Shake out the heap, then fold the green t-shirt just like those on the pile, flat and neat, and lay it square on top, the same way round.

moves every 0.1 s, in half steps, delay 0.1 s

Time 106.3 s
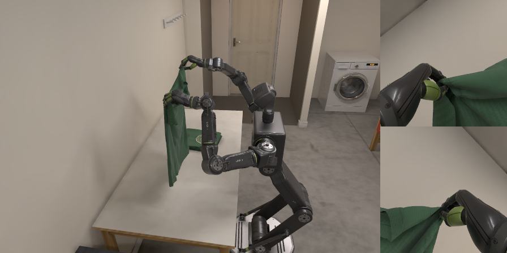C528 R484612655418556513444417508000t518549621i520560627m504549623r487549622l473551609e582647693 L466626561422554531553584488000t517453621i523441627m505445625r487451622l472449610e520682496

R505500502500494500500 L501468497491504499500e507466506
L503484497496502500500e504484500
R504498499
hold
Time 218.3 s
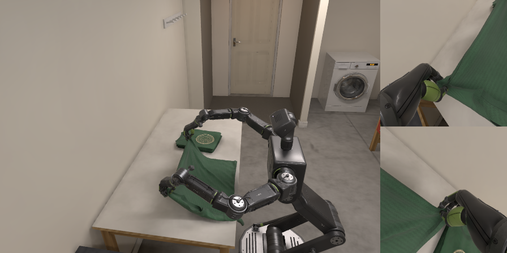C528 R487745658492600501401492511000t517550620i527559626m504556624r488552622l472554609e588709673 L460746521494600506575509435000t516457622i516440625m503444625r487448622l473447609e542720464

hold
hold
hold
R502498499
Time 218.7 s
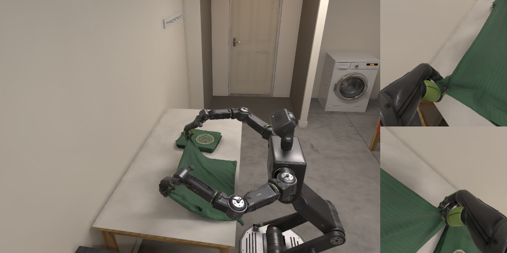C528 R487745658492600501401492511000t517550620i527559626m504556624r488552622l472554609e588709673 L460746521494600506575508435000t516457622i516440625m503444625r487448622l473447609e542720464

hold
L502496499
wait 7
R434510513504500522500 L434510513504500522500
R366524526509500546500e437536458 L366524526509500546500e462526575
R380576523506500538500e444552461 L381574525506500538500e474544566
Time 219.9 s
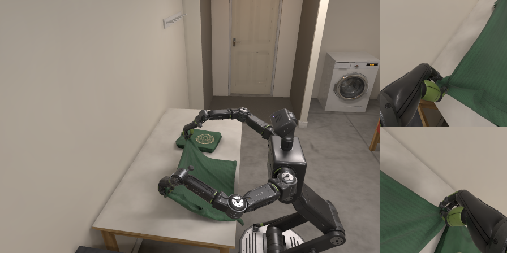C528 R481745659485599502402485511000t517550620i527559626m504556624r488552622l472554609e586711672 L454746522487599507574515435000t516457622i516440625m503444625r487449622l473447609e541721467

R444634511503500518500 L446634510503500518500
R506652500501500502500 L507654497501500502500
R542628492499500492500 L542630488499498492500
R542596492498500488500 L543594490497500486500
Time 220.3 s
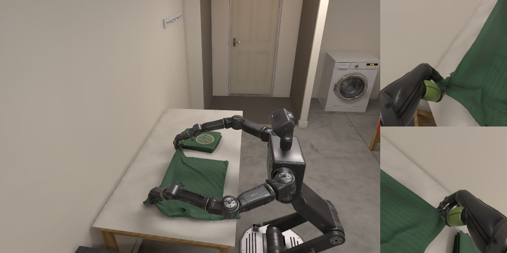C528 R465770662470595505405470510000t517550620i527559626m504556624r488552622l472554609e579723667 L438771526472596510571527435000t516457622i516440625m503444625r487449622l473447609e538734475

R519566495497500486500 L520564497497500486500
R504538499498500488500 L503538501498500490500
R500514500
L504500499499500498500
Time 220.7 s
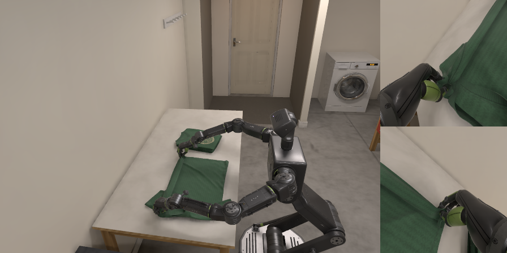C528 R471786661479598503403479510000t517550620i527559626m504556624r488552622l472554609e578729667 L444786525481598509573520435000t516457622i516440625m503444625r487449622l473447609e539741475

hold
hold
hold
hold
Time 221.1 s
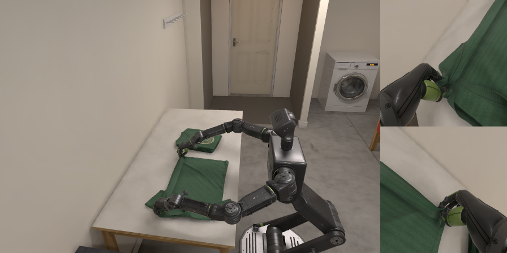C528 R471786661480598503403479510000t517550620i527559626m504556624r488552622l472554609e578729667 L444786524482598508573519435000t516457622i516440625m503444625r487449622l473447609e539741475

hold
L502498499i504521492
Lt502482492i504517494m501505497r500497500l499497501
R502498499 L502496499t500500499i502504498m501498499r500492500l499493500
Lt497511502i500498499m501494500r500489500l500492500
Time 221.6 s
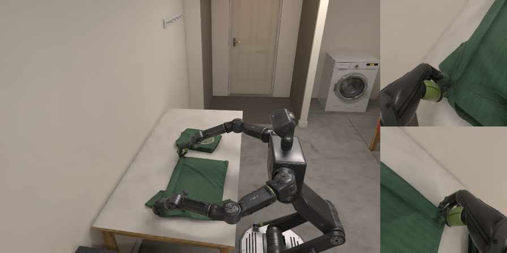C528 R471786661480598503403479510000t517550620i527559626m504556624r488552622l472554609e578729667 L444786524482598508573519435000t518457622i521440626m503444625r487447622l472445609e539741475

L502496499t497517502i501493499m501490500r501492499l500489500
L502496499t497515502i501494500r500493500
L503494501t498517501i501491501m500492501r500492500l500491500
L503494501t499514500r500492500l500493500
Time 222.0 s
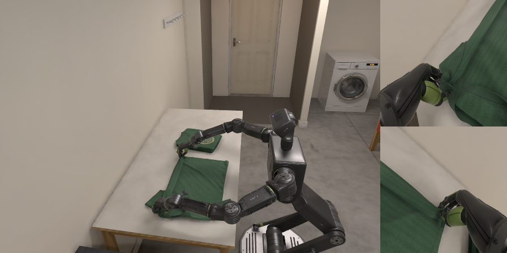C528 R471786661480598503403479510000t517550620i527559626m504556624r488552622l472554609e578729667 L444786524482598508573519435022t515472624i521434625m504434625r487436621l472434609e539741475

L502494499t499513500i500495500m500495500r500494500l500494500
Lt500508500m500497500
Lt501501500l500498500
Lt501496500i500501500m500501500r500503500l500503500
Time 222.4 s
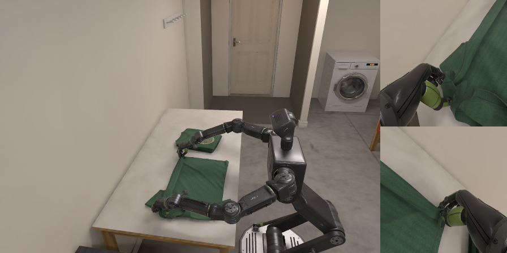C528 R471786661480598503403479510000t517550620i527559626m504556624r488552622l472554609e578729667 L444785524482598508573519435042t514486624i521428625m504429625r487429621l472427609e539740475

Lt501487499i500505499m500503499r500505500l500505500
Lt502478496i499509498m500505498
Lt502474494i499512497m500506498r500503500l500503500
Lt501486497i500507499r500503500l500503500
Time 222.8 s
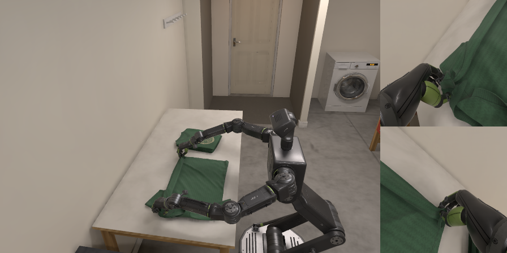C528 R471786661480598503403479510000t517550620i527559626m504556624r488552622l472554609e578729667 L444785524482598508573519435020t516469622i521435624m504433624r487433621l472431609e539740475

Lt500499500i500502500m500503500r500504500l500504500
Lt499506502i500499501m500502501r500505500l500505500
Lt499507503i500499501r500504500
Lt500506502i500498501r500503500l501503500
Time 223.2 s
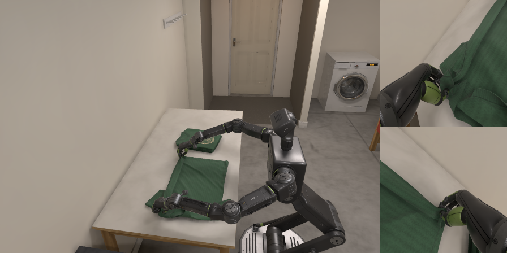C528 R471786661480598503403479510000t517550620i527559626m504556624r488552622l472554609e578729667 L444785524482598508573519435011t516464621i521439624m504437624r487438621l472436609e539740475

L504494499t500505502m500500501
L504486499502498499500t500505501i500496501m500497501r500497500l500498500
L504474499501498497500t500508501i500493501m500493501r500491500l500491500
L506462498502498495500t500510501i500490501m500490500r500490500l500490500e497474499
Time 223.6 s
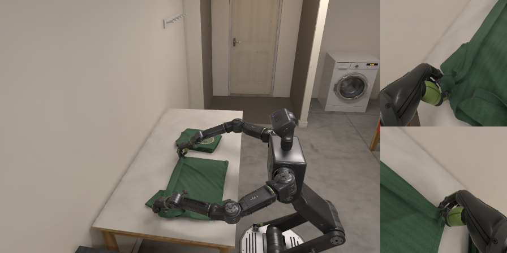C528 R471786661480598503403479510000t517550620i527559626m504556624r488552622l472554609e578729667 L444784524482598509574519435019t515470623i521436625m504435625r487438621l472437609e539740474

L509452496504496494500m500493500r500490500l500490500e496472495
L513450495502494493500t500507500i500494500m500495500r500492500l500492500
L519452495499496492500i500496500m500497500r500494500l500494500
L526456494497498493500t500503500
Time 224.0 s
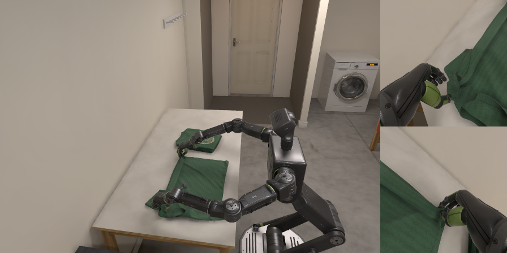C528 R471786661480598503403479510000t517550620i527559626m504556624r488552622l472554609e578728667 L446774524487599510577516438038t515480624i521426625m504426625r487426621l472424610e539734472

L532458494495498493500t500502500i500498500m500498500r500498500l500498500
L541460495495498493500
L547460493495496493500t500502500i500498500m500498500r500498500l500498500
L553464492495498493500
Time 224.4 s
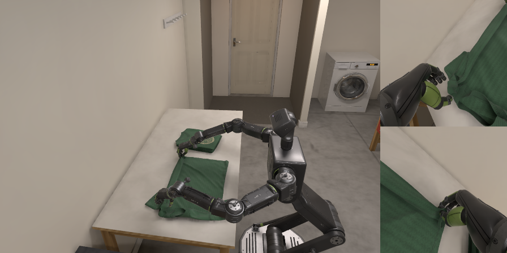C528 R471786661480598503403479510000t517550620i527559626m504556624r488552622l472554609e578729667 L453766522492599506578510439043t515482624i521424625m504424625r487423621l472421610e541730467

L559470492495498493500t500502500i500498500m500498500r500498500l500498500
L567474491495498493500e523478459
L572476492495498493500t500502500m500498500r500498500l500498500
L569482490496498495500m500499500r500499500
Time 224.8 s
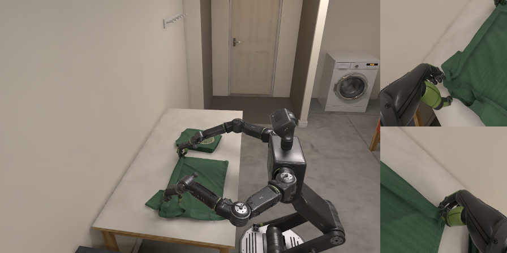C528 R471787661480598503403479510000t517550620i527559626m504556624r488552622l472554609e578729667 L467760520496600502580505440047t515484624i521422625m504422625r487421621l472419610e546725458

L561488491498498494500i500499500m500499500r500499500
L547492495498498494500
L533496498
L519498499
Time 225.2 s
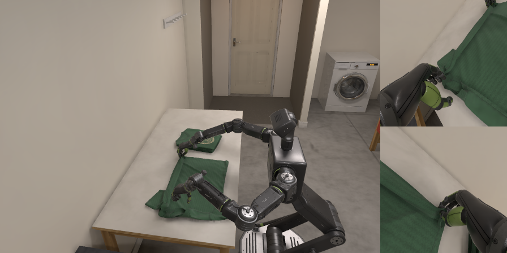C528 R471786661480598503403479510000t517550620i527559626m504556624r488552622l472554609e578729667 L479758518499600500581501441049t515485624i521421625m504421625r487420621l472418610e551724451

hold
hold
hold
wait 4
L507500506500498500500t500502500i500499500m500499500r500499500l500499500
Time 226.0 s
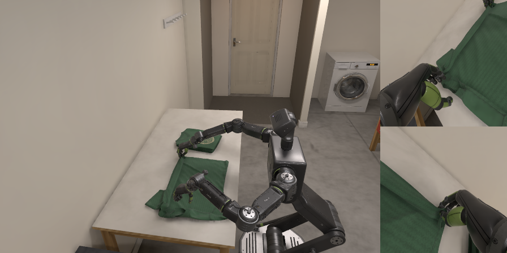C528 R471786661480598503403479510000t517550620i527559626m504556624r488552622l472554609e578729667 L480758518500600500581500441049t515485624i521421625m504421625r487420621l472418610e552724450

L513504512500496500500t500504500i500496500m500496500r500496500l500496500
L522510517498492501500
L525516520500490500500t500505500i500495500m500495500r500495500l500496500
L529520525500488500500t500505500i500496500m500496500r500496500
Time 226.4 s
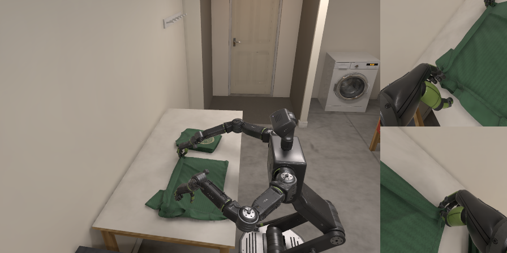C528 R471786661480598503403479510000t517550620i527559626m504556624r488552622l472554609e578729667 L482759521500600500583500444055t515488624i521418625m504418625r487417621l472415610e552724450

L532524528500486500500t500505500i500495500m500495500r500495500l500497499
L534526528500484500500t500505500i500495500m500495500r500495500l501497499
L531528525500484500500t500505500i500495500m500495500r500495500l500495498
L528530523500484500500t500506500i500495500m500495500r500495500l500494498
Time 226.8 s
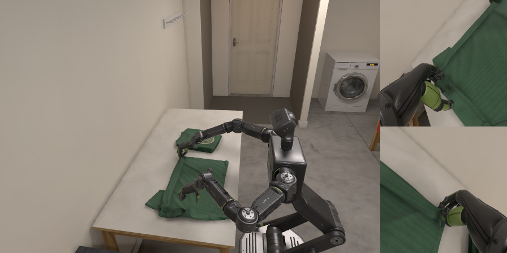C528 R471786661480598503403479510000t517550620i527559626m504556624r488552622l472554609e578729667 L489765526500600500588500453067t515494624i521412625m504412625r487412621l472411609e552726450

L528530522499486498500t500505500i500496500m500496500r500496500l500495498e490504513
L527532520499486498500t500506500i500495500m500494500r500494500l500495498
L524532518500484500500t500505500i500495500m500495500l500496498
L524534518500484500500t500506500i500494500m500494500r500494500l500495498
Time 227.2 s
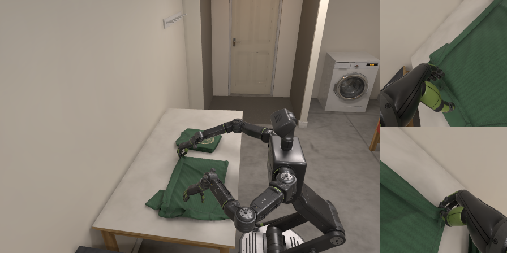C528 R471787661480598503403479510000t517550620i527559626m504556624r488552622l472554609e578729667 L495772531501600500593499463079t515501624i521406626m504406625r487405622l472404607e551727452

L523536515500486500500t500505500i500495500m500495500r500495500
L523540515500488500500t500505500i500495500m500494500r500494500l500497498
L522542513500488500500t500505499i500496499m500495500r500495500l500497498
L518540508500490500500t501504499i500496499m500495500r500495500l500496498
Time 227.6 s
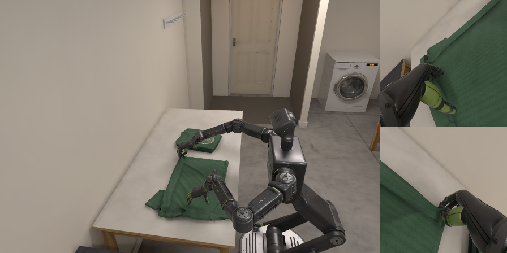C528 R471786661480598503403479510000t517550620i527559626m504556624r488552622l472554609e578729667 L499780535501600500597499474094t515508624i521398625m504399625r487398622l472399604e549731455

L511532500500492500500
L501520480l499496498
L493510460t500501500
L489504450e525492469
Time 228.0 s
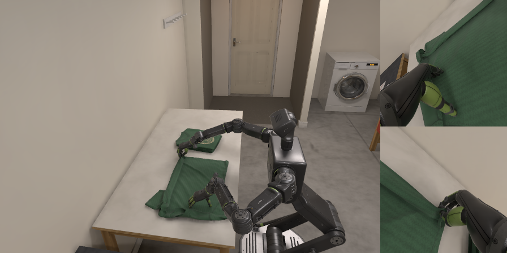C528 R471786661480598503403479510000t517550620i527559626m504556624r488552622l472554609e578729667 L501788534501600500598499480096t515512623i521395625m504394625r487393622l472396603e549735455

L489500450e523488472
L490498452
L490498452
L491498454
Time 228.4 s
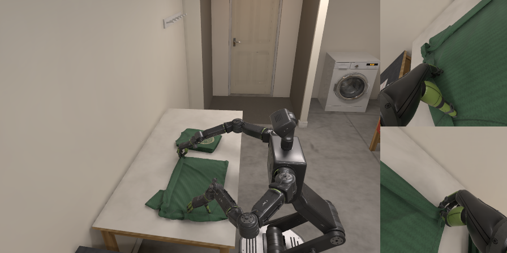C528 R471787661480598503403479510000t517550620i527559626m504556624r488552622l472554609e578729667 L499789524501600500598499480096t515512623i521395624m504394625r487393622l472396602e555733448

L490498452
L491498450
L490498446
L491498443
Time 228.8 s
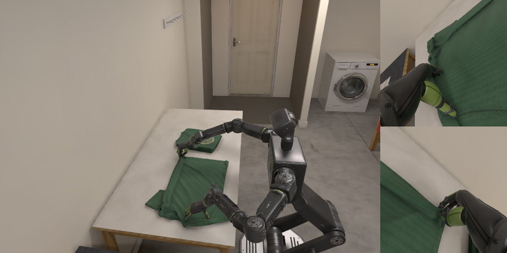C528 R471786661480598503403479510000t517550620i527559626m504556624r488552622l472554609e578729667 L496789513501600500598499480096t515512623i521395624m504394625r487393622l472396602e561732442

L492498441
L490498442
L491498448
L490498457
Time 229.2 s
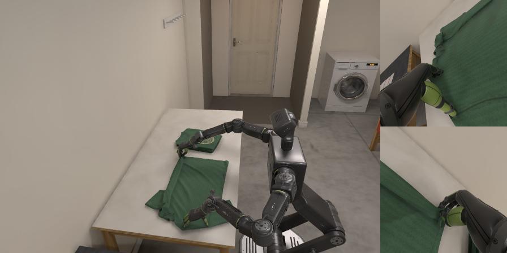C528 R471786661480598503403479510000t517550620i527559626m504556624r488552622l472554609e578729667 L494789500501600500598499480096t515512623i521395624m504394625r487393622l472396602e568731437

L491496467t500499500i500501500m500501500r500501500l500501500
L490492480500502500500
L490484491500504500500t500498501m501500500r500504500l500502501
L490466497498508501500t500497501i500499500m500503500r500502500l500501501
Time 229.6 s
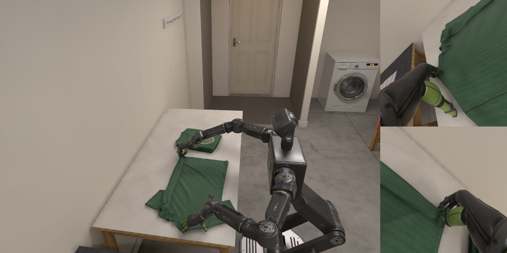C528 R471786661480598503403479510000t517550620i527559626m504556624r488552622l472554609e578729667 L491788493501600500598499479096t515512623i521398626m504395625r487394622l472397603e571730435

L494448500498510501500t500496502i500499500m500504500r500503500l500502502
L493444503500512500500t500491502i500499500m500501500r500504500l500503502e494484502
L491450504500512500500t500496501i500501500m500504500l500502501e493482503
L488456507500514500500t500494501i500502500m500502500l500501501
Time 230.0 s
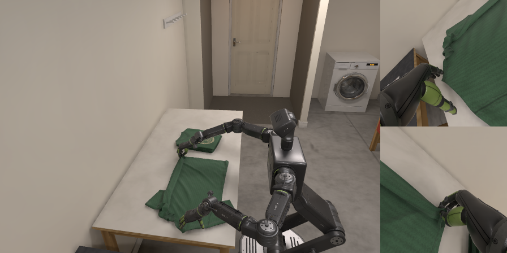C528 R471786661480598503403479510000t517550620i527559626m504556624r488552622l472554609e578729667 L489779492501600500596499472093t516506625i521399626m504398625r487398622l472399604e570728435

L485458512500516500500t500484502i500508502m500506500r500502500l500502501
L483460517500516500500t499500500i500501500m500501500
L484462519500516500500t500493501i500505501m500503500r500503500l500502501
L482464526500516500500t500507498i500499499m500503500
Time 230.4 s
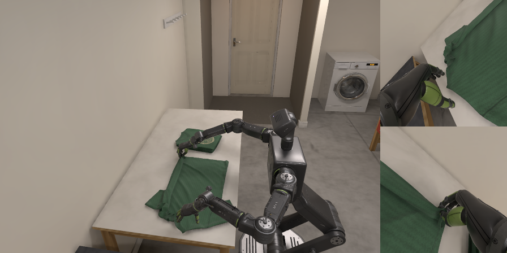C528 R471786661480598503403479510000t517550620i527559626m504556624r488552622l472554609e578729667 L486770495501600499592499461077t515495627i521404627m504402625r487401622l472402606e567726437

L479464529501516502500t500504498i500500499m500504500r500504500l500502501
L479466534500518500500t500505498i500499499m500503500
L478468537500516500500t500500499i500501499m500503500r500503500l500503501
L478472537500514500500i500503500
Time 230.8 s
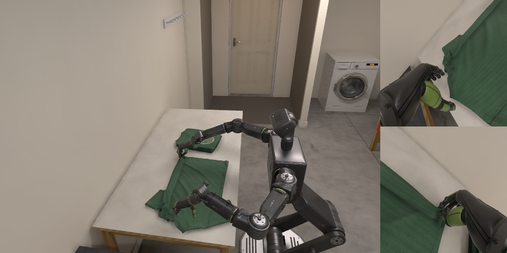C528 R471786661480598503403479510000t517550620i527559626m504556624r488552622l472554609e578729667 L481763501501600500586499450081t515501625i521404626m504405625r487405622l472404607e561724442

L481478533500512500500t500498500i500503500m500502500r500502500
L487484527501510502500t500493501m500502500r500501500
L490488519501506502500t500499500i500502500m500501500
L497492508t500493500i500502500m500502500
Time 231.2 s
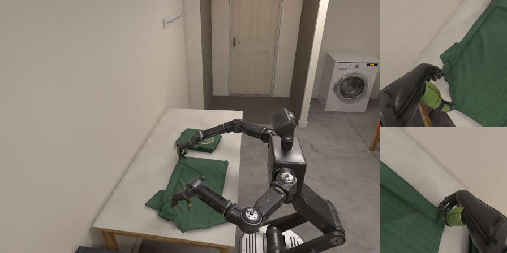C528 R471786661480598503403479510000t517550620i527559626m504556624r488552622l472554609e578729667 L476758508501600500581499442075t515498625i521407626m504408625r487407622l472406607e555723447

Lt500503500i500499500m499500500
Lt500503500i500500499l501501501
Lm500499500
L501498502
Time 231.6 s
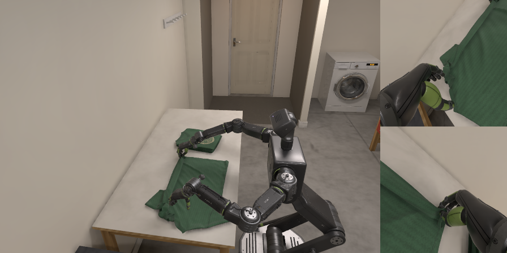C528 R471786661480598503403479510000t517550620i527559626m504556624r488552622l472554609e578729667 L476758509500600500581500441074t515497625i521408626m504409625r487407622l472406607e554723448

R504498500 Ll500499500 B501500500
R510498498 Li500500501 B503500500
R515498499 B505500500
R516500498 B508500500
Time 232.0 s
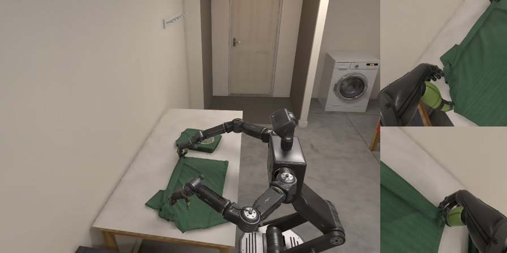C528 R471786661480598503403479510000t517550620i527559626m504556624r488552622l472554609e578729668 L475758509500600500581500441075t515498625i521408625m504408625r487407622l473406608e553723449

R520500497 B510500500
R524498495 B511500500
R526498496 B512500500
R530498495 L504496500500502500500 B514500500
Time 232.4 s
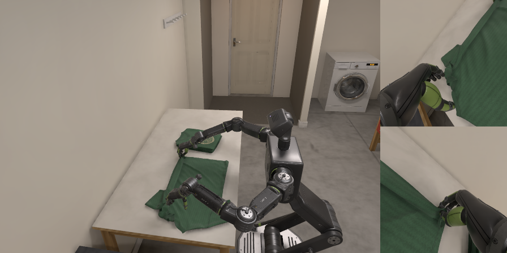C528 R471786661480598503403479510000t517550620i527559626m504556624r488552622l472554609e578728671 L471758510500600500581500441075t515498625i521408626m504408625r487407622l473407608e549723449

R532498494 B515500500
R532498494 B516500500
R532500494 B515500500
R532498494 L502498499 B515500500
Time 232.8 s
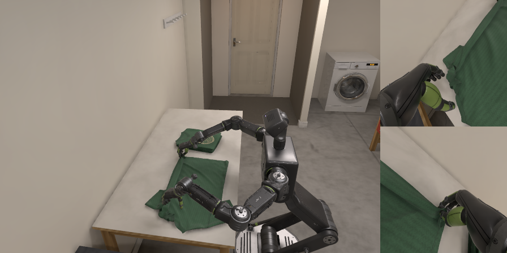C528 R471786660480598503403479510000t517550620i527559626m504556624r488552622l472554609e577727677 L465758511500600500580500440075t515498625i521408626m504408625r487407622l473407608e543723451

R532498494 B515500500
R530498495 B514500500
R528500496 B513500500
R525498497 B512500500
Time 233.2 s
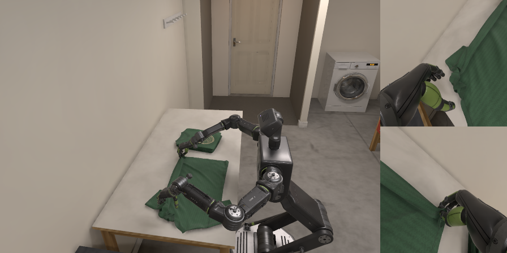C528 R471786660480598503403479510000t517550620i527559626m504556624r488552622l472554609e575727681 L458758512500600500580500440075t515498625i521408626m504408625r487407622l473407608e536723452

R522498496 B510500500
R518498495 B508500500
R514498497 B506500499
R510498498 B504500500
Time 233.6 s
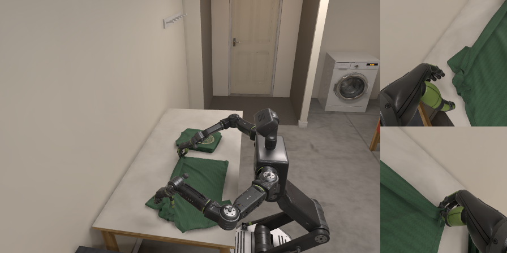C528 R471786660480598503403480510000t517550620i527559626m504556624r488552622l472554609e574727684 L454758513500600500580499440075t515498625i521408626m504408625r487407622l473407608e532723453

hold
hold
hold
hold
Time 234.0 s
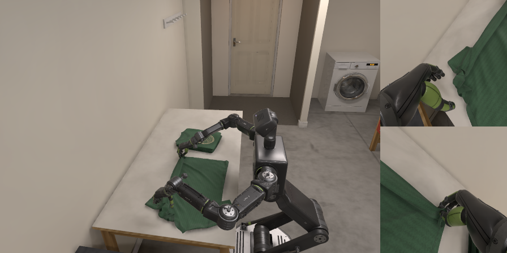C528 R471787660480598503403480510000t517550620i527559626m504556624r488552622l472554609e574727685 L453758514500600500580500440075t515498625i521408626m504408625r487407622l473407608e531723453

hold
L494498511t500499500m500501500r500501500l499500500
R502498499 L483500524t500492500i500503500m500503500r500502500l500501501
L474500538500498500500t500497500i500501500m500501500
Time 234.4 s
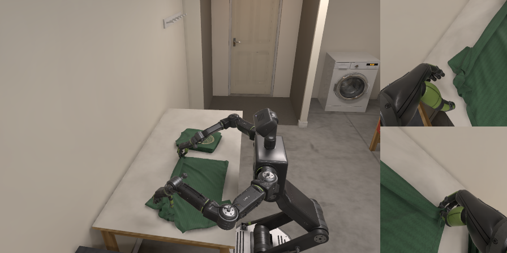C528 R471786660480598503403480510000t517550620i527559626m504556624r488552622l472554609e574727685 L452758514500600500580500440075t515498625i521408626m504408625r487408622l473407608e530723454

L467502547t500486500i500507500m500505500r500503500l500502501
L461506554501498502500t500498500i500501500m500502500
L456512558501498502500t500489499i500506500m500504500r500504500l500503501
L458516557501496502500t500505500i500501500
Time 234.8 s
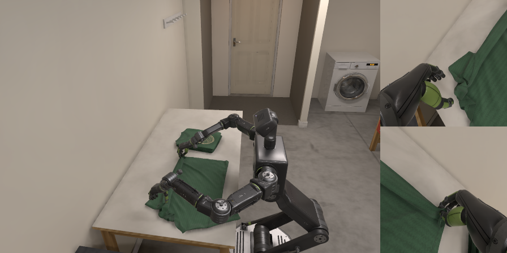C528 R471787660480598503403480510000t517550620i527559626m504556624r488552622l472554609e574727685 L445759524500600500581500441060t515488625i521413626m504412625r487411622l472409609e523723463

L461518554t500503500i500503500m500503500r500504500l500503500
L463520549501498502500
L466524545499496503500t500499500i500503500m500503500r500504500l500503500
L468526540t500493499
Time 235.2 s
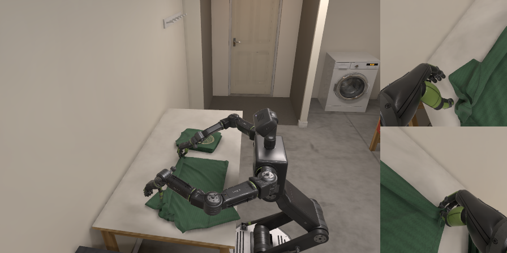C528 R471787660480598503403480510000t517550620i527559626m504556624r488552622l472554609e574727685 L435763536500600500582500443060t515490625i521416626m504415625r487415622l473413609e516725477

L471528537501498502500t500498500i500503500m500504500r500503500l500503500
L474530532501496504500t500498500m500502500r500502500
L477532528t500489499i500508499m500505499r500502500l500502500
L481538522t500497500i500501500m500501500
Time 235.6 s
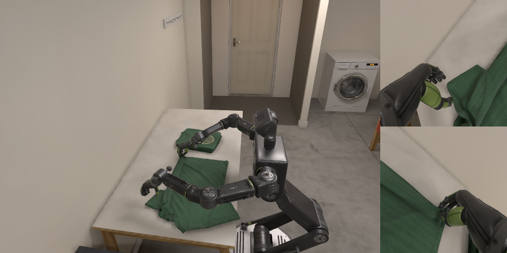C528 R471787660480598503403480510000t517550620i527559626m504556624r488552622l472554609e574727685 L428770545499600500584501445053t515487625i521419626m504419625r488418622l473417609e512727489

L484542519t500502500
L487544516
L492546512
L494538507
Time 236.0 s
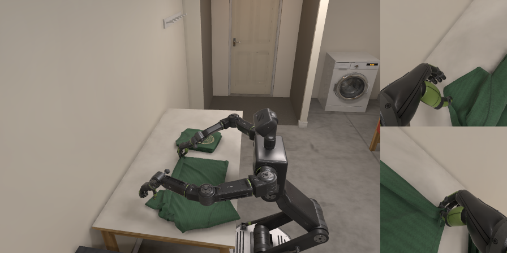C528 R471787660480598503403480510000t517550620i527559626m504556624r488552622l472554609e574727685 L424780550499600500584501446050t515485625i521420626m504420625r488419622l473417609e511732498

L496526501
L500512500
hold
hold
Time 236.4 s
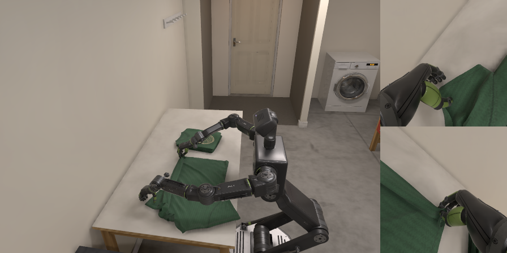C528 R471787660480598503403480510000t517550620i527559626m504556624r488552622l472554609e574727685 L423786551498600500584502446051t515486625i521420626m504420625r488419622l473417609e511735502

hold
hold
hold
L503496497
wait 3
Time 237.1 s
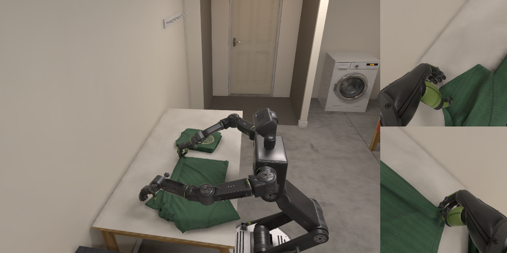C528 R471787660480598503403480510000t517550620i527559626m504556624r488552622l472554609e574727685 L423786550498600500584502446051t515486625i521420626m504420625r488419622l473417609e511735501

L501500497
L501504497e500496506
L504508499
L504506499
L504506499
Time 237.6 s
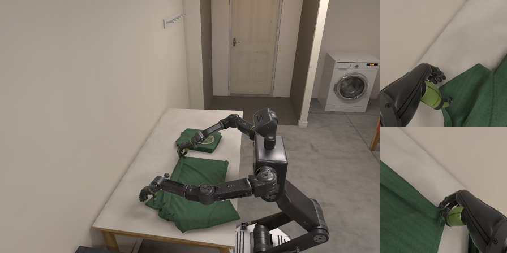C528 R471787660480598503403480510000t517550620i527559626m504556624r488552622l472554609e574727685 L423787550498600500584502446051t515486625i521420626m504420625r488419622l473417609e511735502

L502506499
L502506499
hold
L503504497
